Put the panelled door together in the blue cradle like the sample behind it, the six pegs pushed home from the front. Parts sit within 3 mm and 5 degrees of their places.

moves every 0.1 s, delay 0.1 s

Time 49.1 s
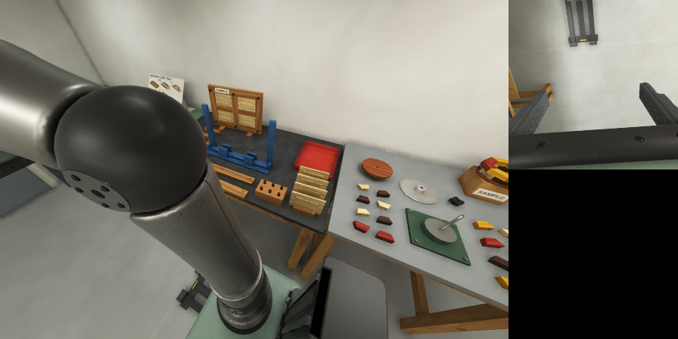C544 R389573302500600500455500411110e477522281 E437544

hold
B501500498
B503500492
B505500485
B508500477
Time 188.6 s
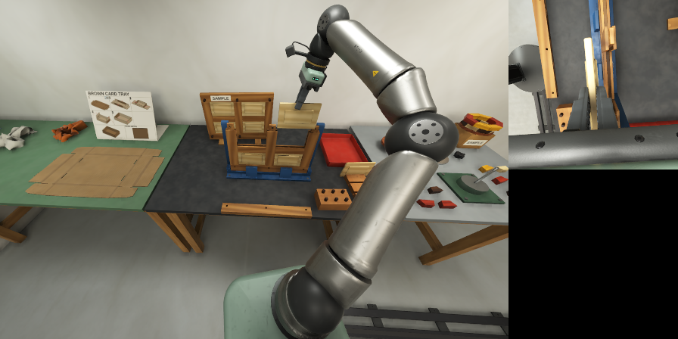C547 R538574398478598500505501600008e577549318 E491547

R502502524
R501510523
R501515514
R501518507
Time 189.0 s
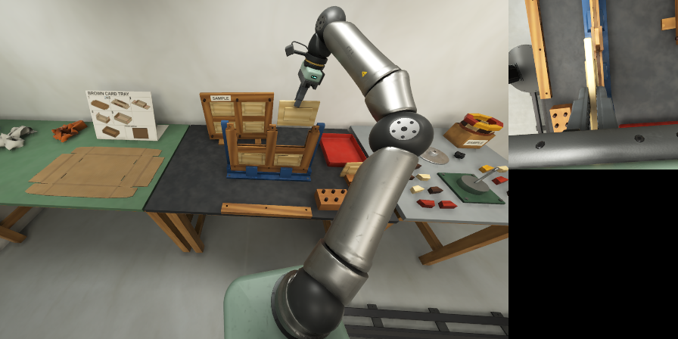C547 R539576406478598500504501600008e574553325 E491547

R500519503
R500516500
R500513500
R500507500
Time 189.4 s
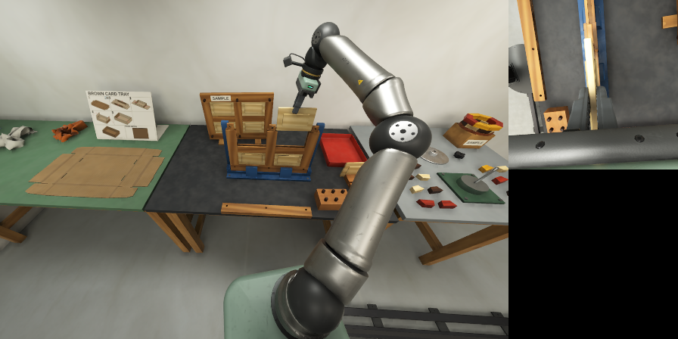C547 R539584408478598500504501600008e576555325 E491547

hold
hold
R500514499
R500529499
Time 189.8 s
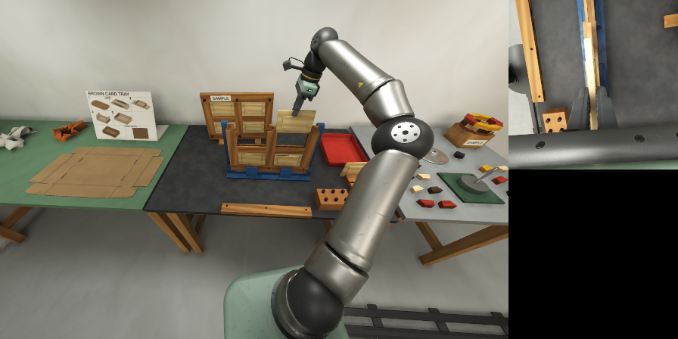C547 R539587408478598501505500600008e578556325 E491547

R501534500
R500532500
R500525500
R500519500
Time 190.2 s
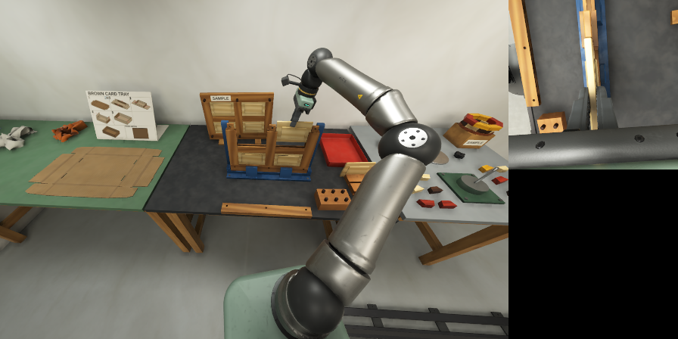C547 R539601408478598500505501600008e584560324 E491547

R500516500
R500513500
R500507500
hold
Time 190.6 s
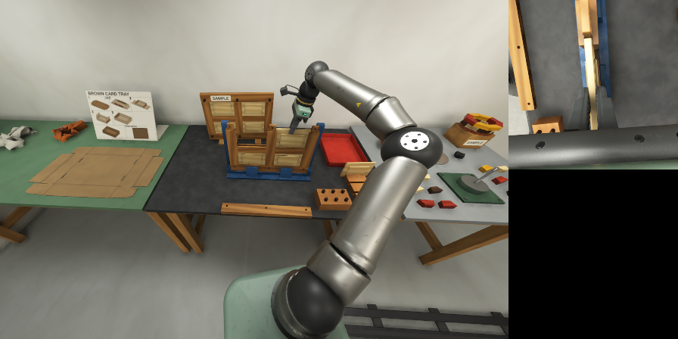C547 R539607408478598501505500600008e585561324 E491547

hold
hold
R500501500500500500514
hold
hold
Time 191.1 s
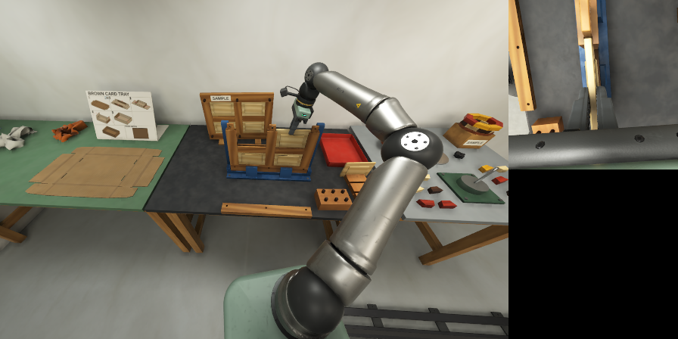C547 R539608408478598501505500600022e585562324 E491547

hold
R500492499
R500479498
R501475487
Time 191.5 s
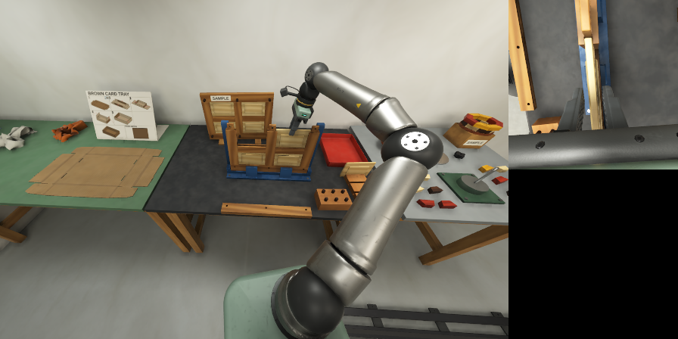C547 R539607408478598501505500600022e585561324 E491547

R505482468
R518495463
R535509475500499500500
R545519486500499501512
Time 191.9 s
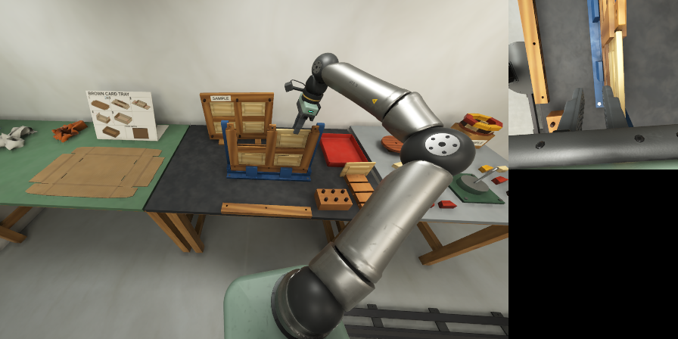C547 R543599397478598501505500600022e589555314 E491547

R548521489499499501500
R549520490499499500500
R549521493500499500500
R549521495500499500500
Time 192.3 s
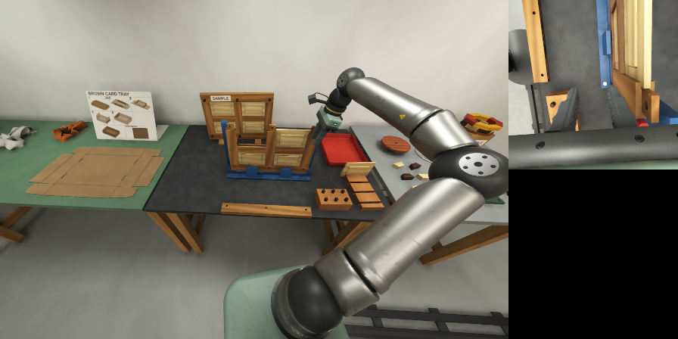C547 R566609391477597500503500600034e602562302 E491547

R549521499500499499500
R549521503500499499500
R549521505500499500500
R549521508500499500500
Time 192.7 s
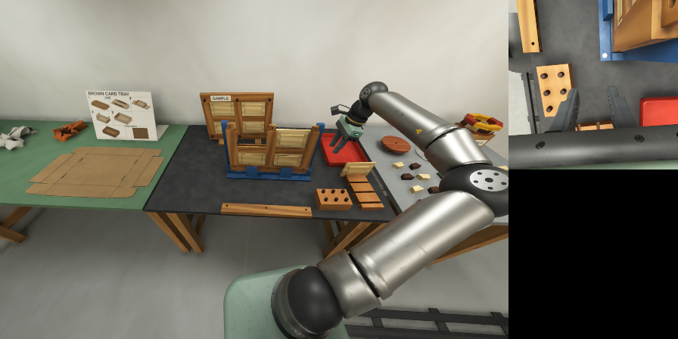C547 R588619391478597500501500600034e609570301 E491547

R548520511
R546520514500499499500
R546520516500498499500
R546519517
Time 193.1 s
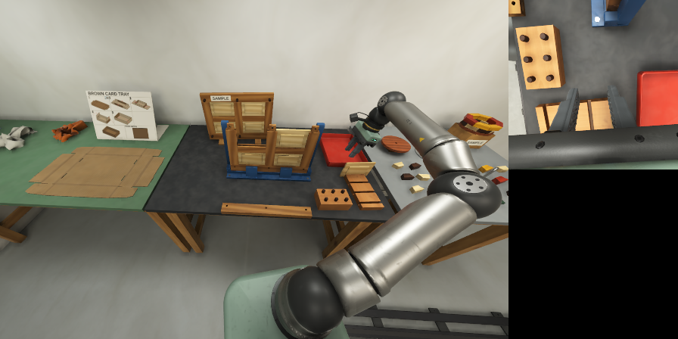C547 R610628396478597499499500600034e610580309 E491547

R545518518501499500500
R539516516
R530513512
R518508507
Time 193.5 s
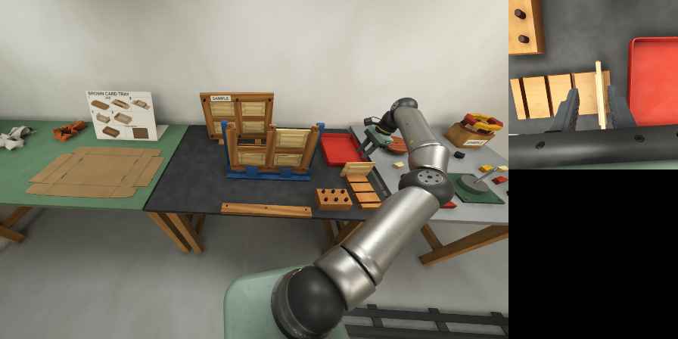C547 R628635403477597500498500600034e605590322 E491547

R507503504
hold
hold
hold
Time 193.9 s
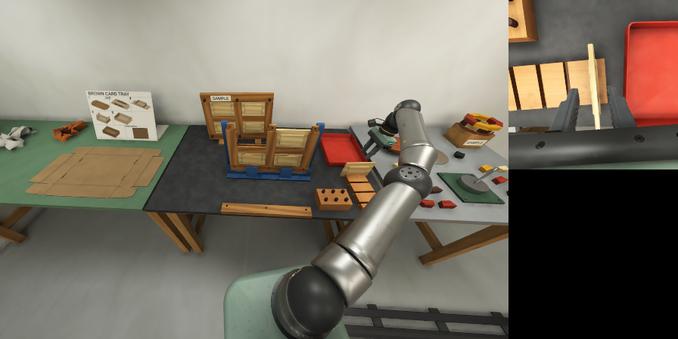C547 R632637404477597500498500600034e604591325 E491547

hold
R500511500
R500523500
R500529500
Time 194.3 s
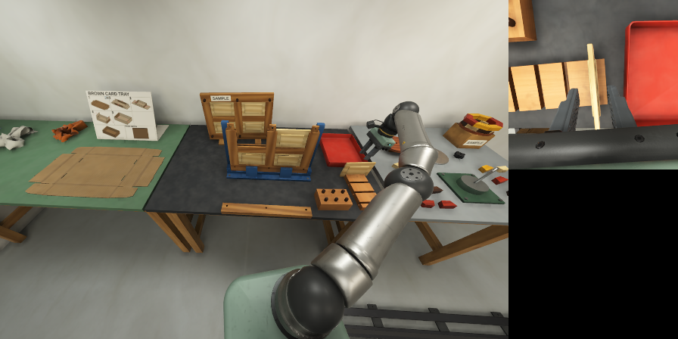C547 R632640404478597500498500600034e604592324 E491547

R500528500
R500524500
R500520500
R500511499
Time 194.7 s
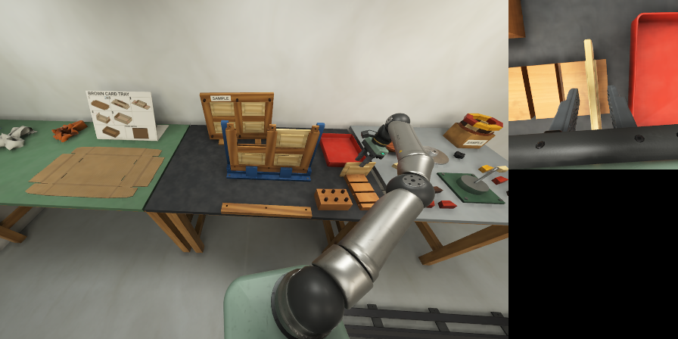C547 R631653404477597500498500600034e608598322 E491547

R500504500
hold
R500500500500499500466
hold
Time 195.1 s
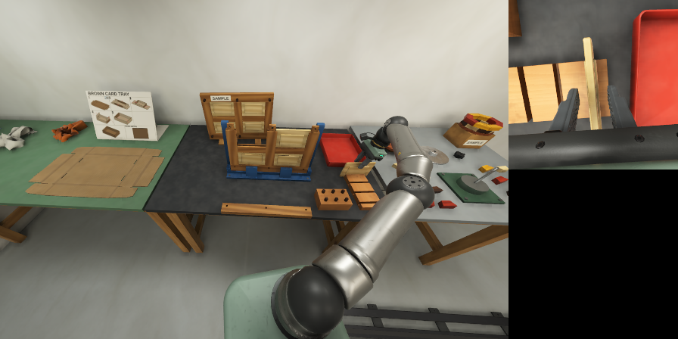C547 R631654404477597500497500600032e608598322 E491547

hold
hold
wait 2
R500486500
R499471500
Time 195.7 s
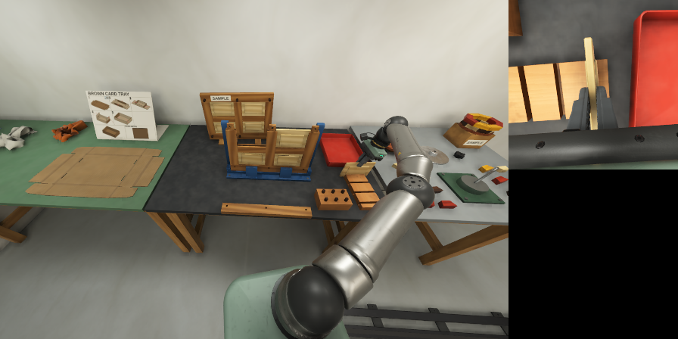C547 R631653404477597499497500600008e608597322 E491547

R493461499
R485458497
R471463493500501500500
R458472490
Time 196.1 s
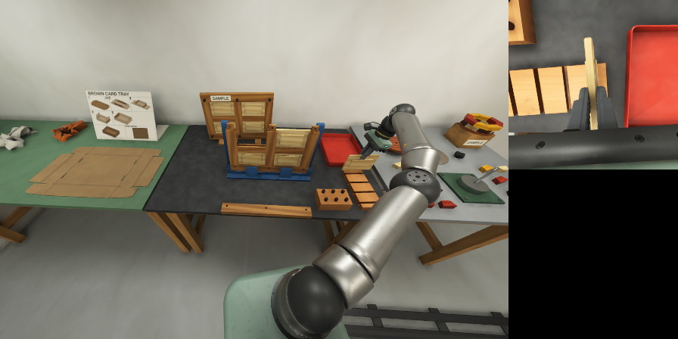C547 R626636403478598500497500600008e607587318 E491547

R452477489
R452478489
R452478489499501501500
R451478490
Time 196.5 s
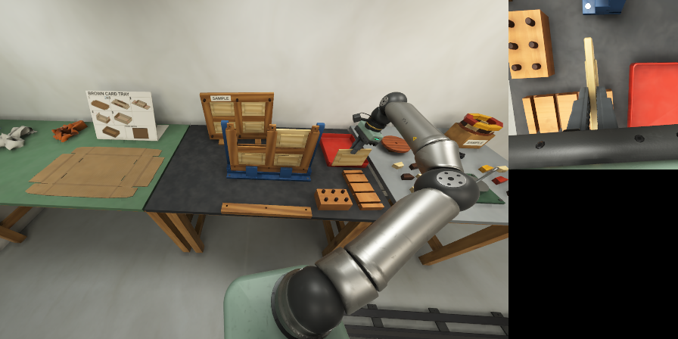C547 R608627399478598500498500600008e609578310 E491547

R451478490500501500500
R452478490e495482490
R452478490
R452478493500501501500
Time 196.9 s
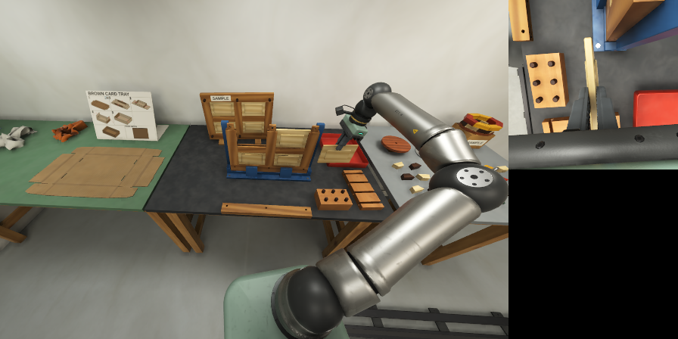C547 R584616394478598500500500600008e606567304 E491547

R451477495
R451477496
R451478498
R451477500499501500500
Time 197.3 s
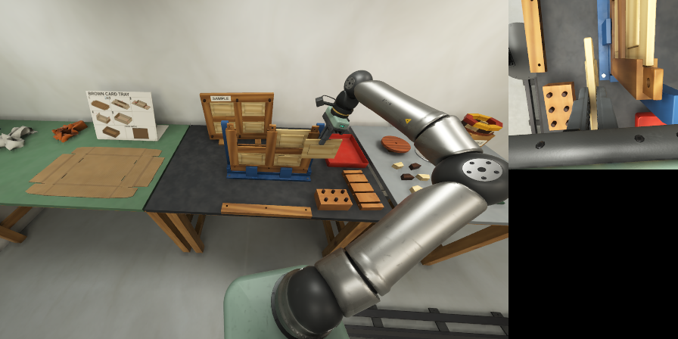C547 R562606391478598500501500600008e599559305 E491547

R452477502
R452477504
R452477506
R452478508500501501500
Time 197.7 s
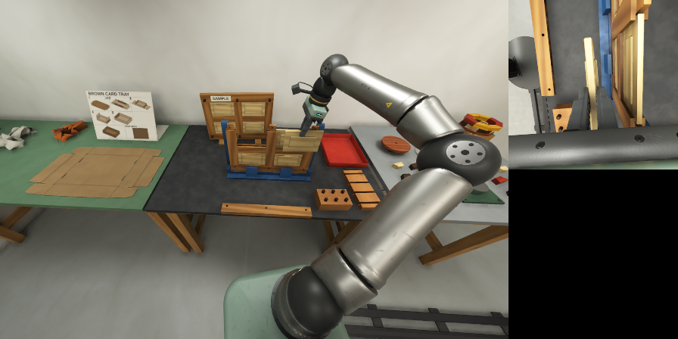C547 R543597392478598500502501600008e591554310 E491547

R452478508
R452477508
R452478508501501500500
R453478509
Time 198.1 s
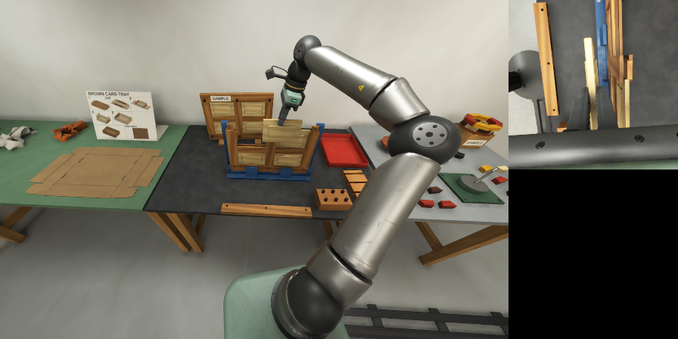C547 R519586396477597500503501600008e574550321 E491547

R453478508500501500500
R456480508
R467484506
R479489504
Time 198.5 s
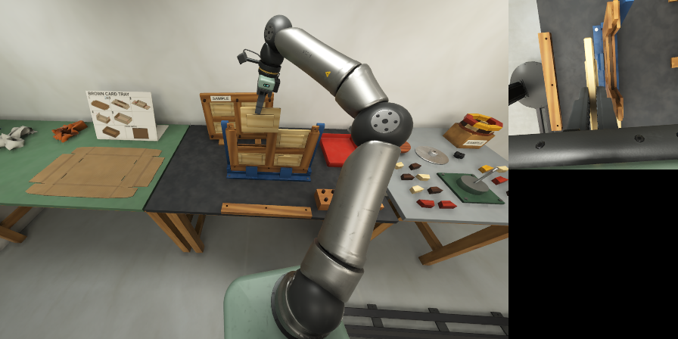C547 R499577399478597500504501600008e558549329 E491547

R488494502
R493497501
R497499501
hold
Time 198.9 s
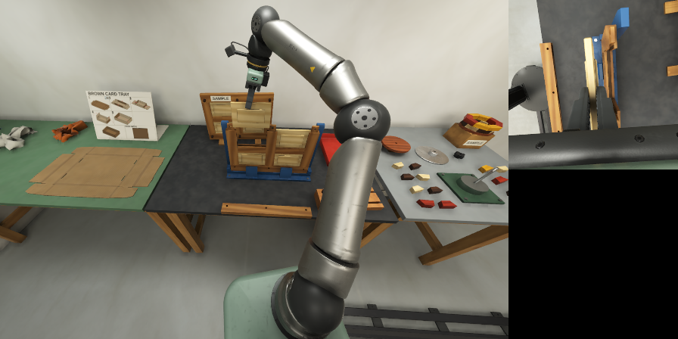C547 R494574400478597500504501600008e555549330 E491547

hold
hold
R501500512
R501501524
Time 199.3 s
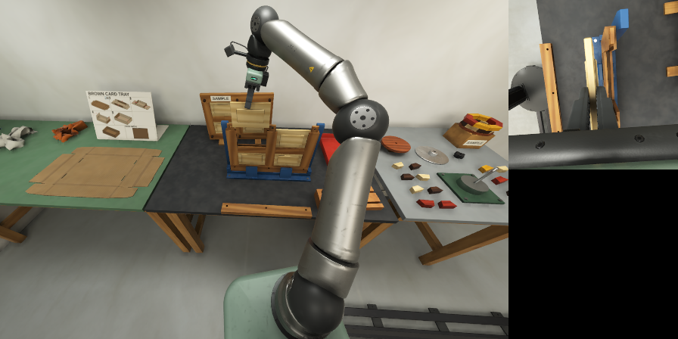C547 R494574401477597500504501600008e555549331 E491547

R500510524
R501516515
R501518507
R501518502
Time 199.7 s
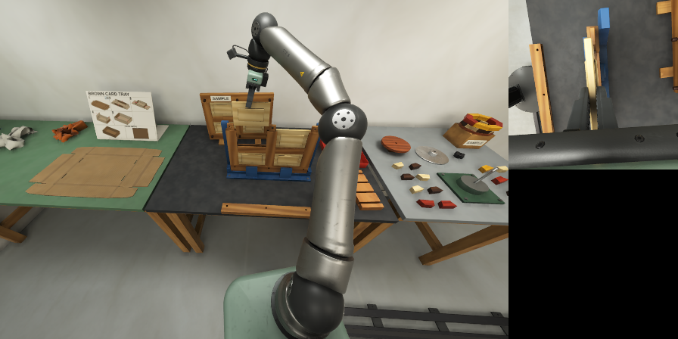C547 R494579410477597500504501600008e550554337 E491547

R500516500
R500513500
R500507500
hold
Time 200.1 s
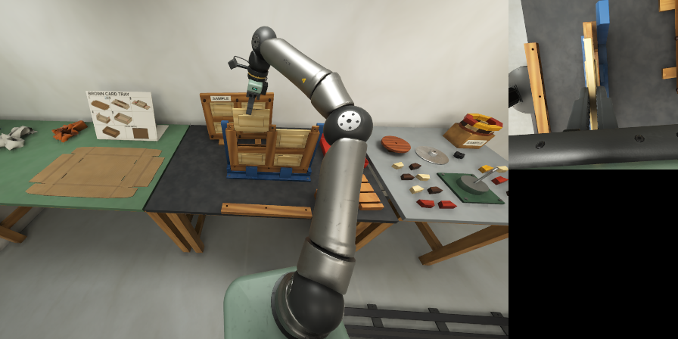C547 R494586410478597500504501600008e554556337 E491547

hold
hold
hold
R500515500
R500529500
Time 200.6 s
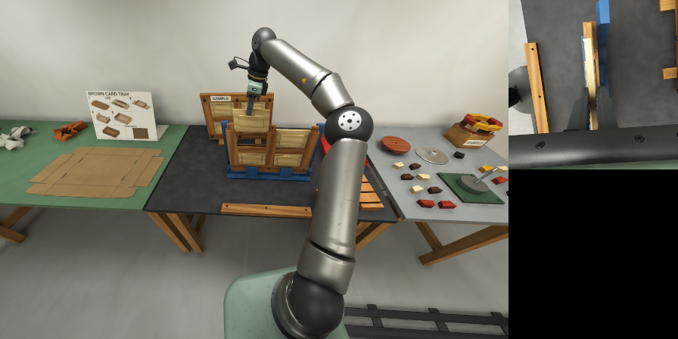C547 R494589410478597500504500600008e555556337 E491547

R501534500
R500532499
R500526500
R501519500
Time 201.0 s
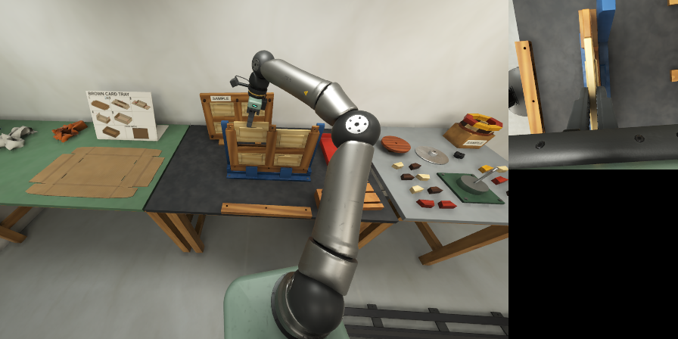C547 R494602410477597500504501600008e559559337 E491547

R501515500
R500513500
R500508500
hold
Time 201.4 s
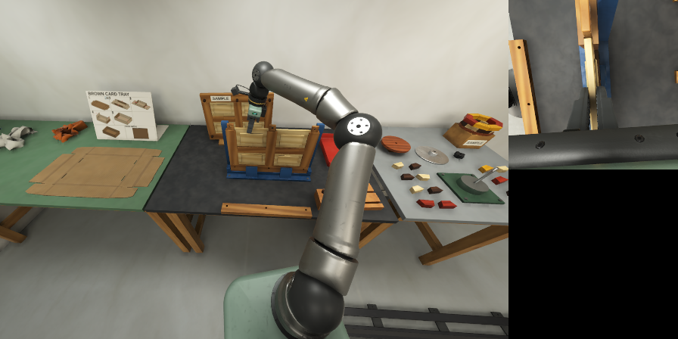C547 R494608410477597500504501600008e562561338 E491547

hold
hold
R500500500500501500514
hold
hold
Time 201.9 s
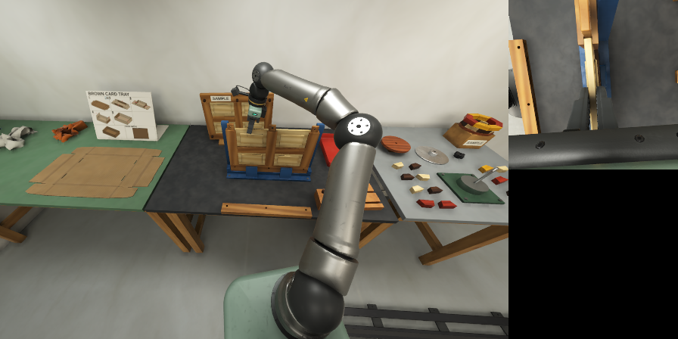C547 R494608410478597501505500600022e562561338 E491547

hold
R500498499
R500486499
R500475495
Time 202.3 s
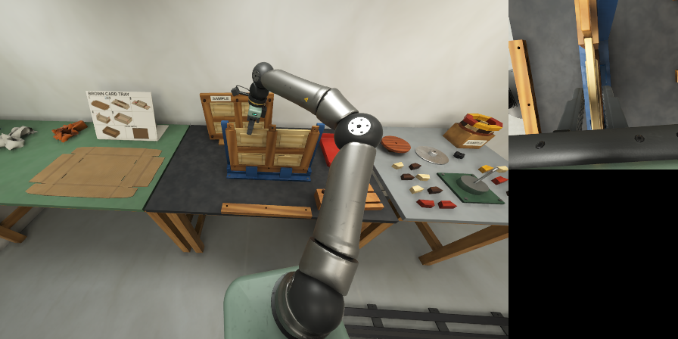C547 R494608410478597501505501600022e562560338 E491547

R500479477
R502491460500500499500
R509510456500500497500
R516528462499500496540
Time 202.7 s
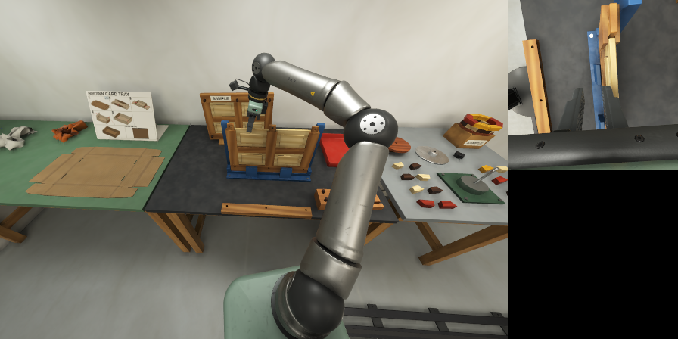C547 R495601398479598501505500600022e568552328 E491547

R519536465499500496540
R520537466499500496540
R519536467500500496512
R520537468500500496500
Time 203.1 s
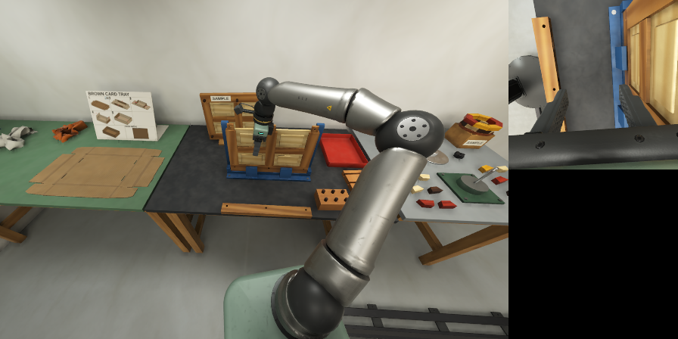C547 R504616382485599500505500600063e577549317 E491547

R520537467499500495500
R520536467499500495500
R519536467499500496500
R520536467500500496500
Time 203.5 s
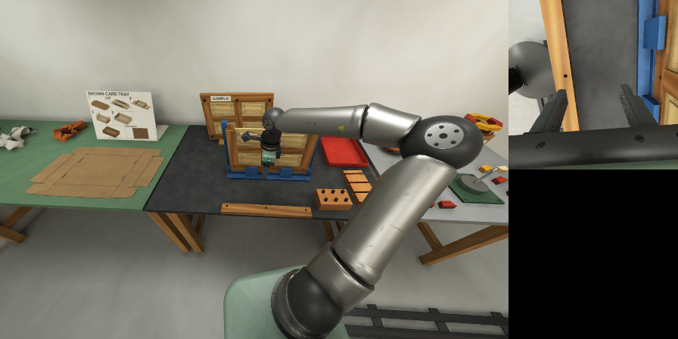C547 R512633367492600500505500600063e583547310 E491547

R519536469500500495500
R518533470500500496500
R515527476499500497500
R511519482499500498500
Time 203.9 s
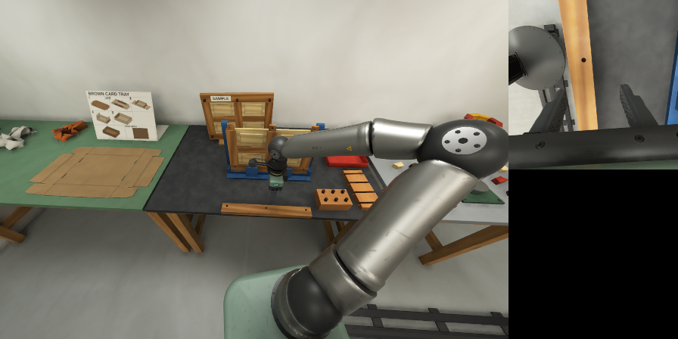C547 R521648353498600500505500600063e584546305 E491547

R505510491
R501503497500500499500
hold
hold
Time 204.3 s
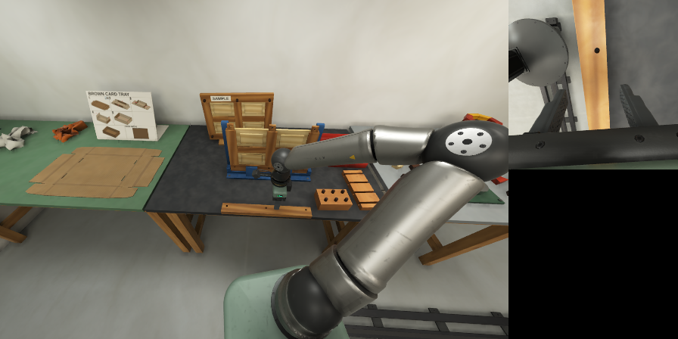C547 R523652350500600500505500600063e584545305 E491547

R500513501
R500528501
R499533501
R500532500
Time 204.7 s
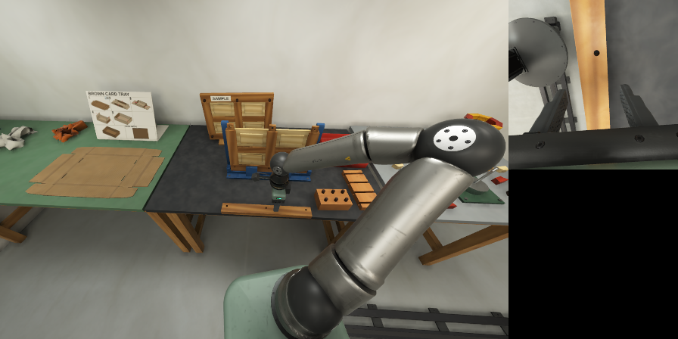C547 R523659350500600499505500600063e583547309 E491547

R500528501
R500522500
R500512500
R500504500
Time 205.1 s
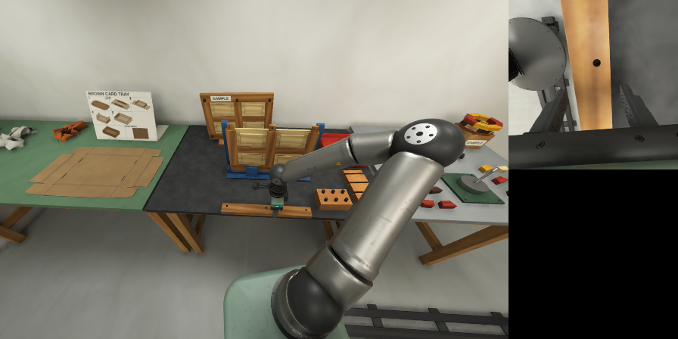C547 R523672350500600499505501600063e582553318 E491547

hold
R500500500501500500460
R500499500501500500460
R500499500500500500460
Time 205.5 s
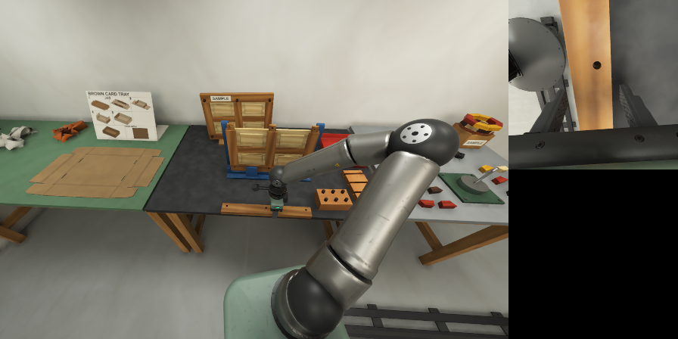C547 R523672350500600500505500600044e581553318 E491547

R500500500500500500490
R500500500500500500490
R500499500500500500490
hold
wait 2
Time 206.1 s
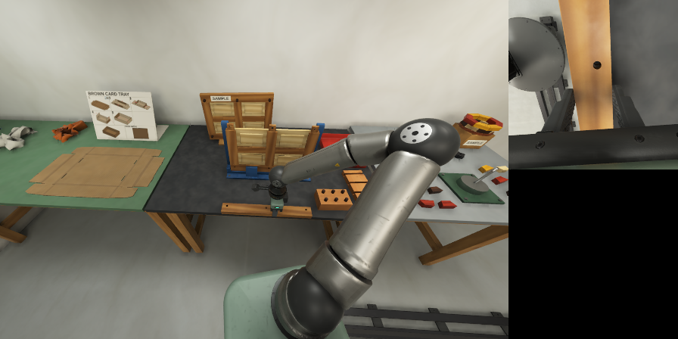C547 R523672350501600500505500600045e581553318 E491547

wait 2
R500487500
R500473500
R500465503500497497500e499487482
R499463508499492493500
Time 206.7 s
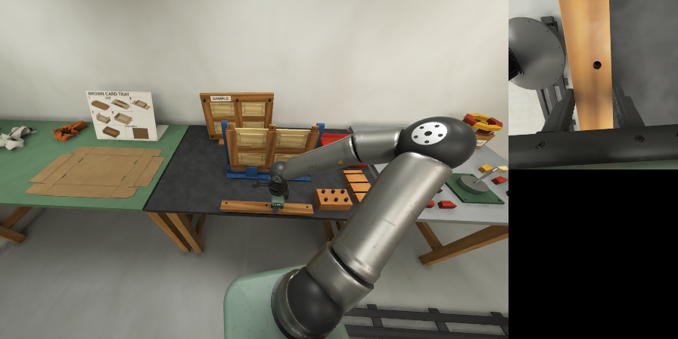C547 R523662351503600500503499600045e581548313 E491547

R498466512499489489500
R498470512499488488500
R498473513499488488500
R499473514500488488500
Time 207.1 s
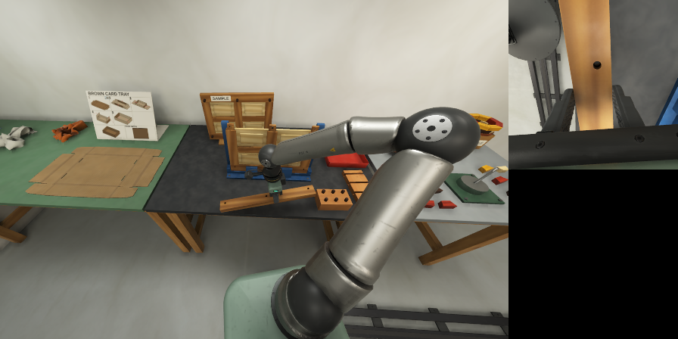C547 R522648356520598501485502599045e573543312 E491547

R499473514500487487500
R499473513499487487500
R498473514499488488500
R498473514500488488500
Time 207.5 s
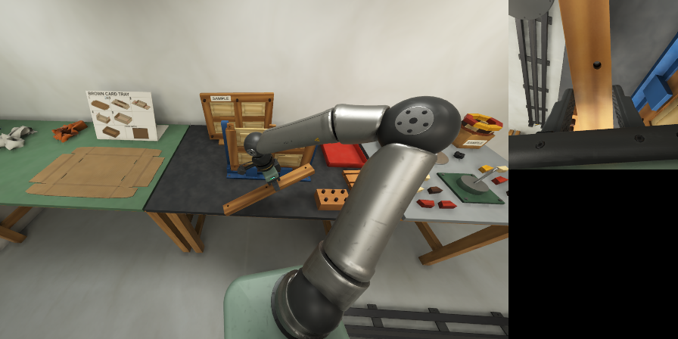C547 R521636362539592506467508594045e564540314 E491547

R498474513500488487500
R498476513499487487500
R499478513499487488500e488499504
R499479511500488488500
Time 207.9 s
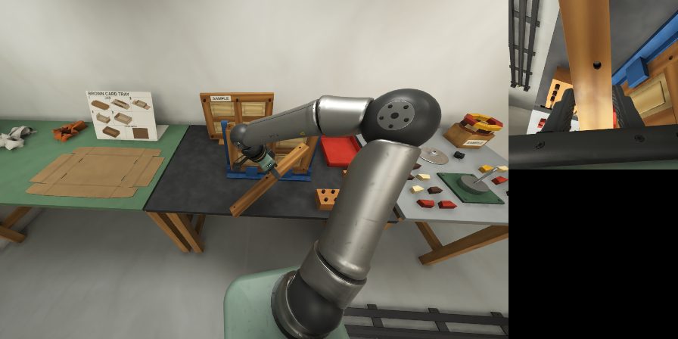C547 R521625368554583514451517585045e557538315 E491547

R499481510500488487500
R498482510499488487500
R499484510499487488500
R499486509500487488500
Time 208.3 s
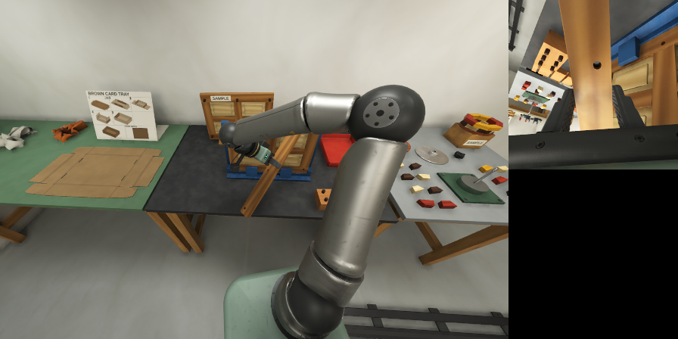C547 R520617373565571526440529574045e552537316 E491547

R499488508500488487500
R499489508499488487500
R499489508499487488500
R498489507499487488500e495500501
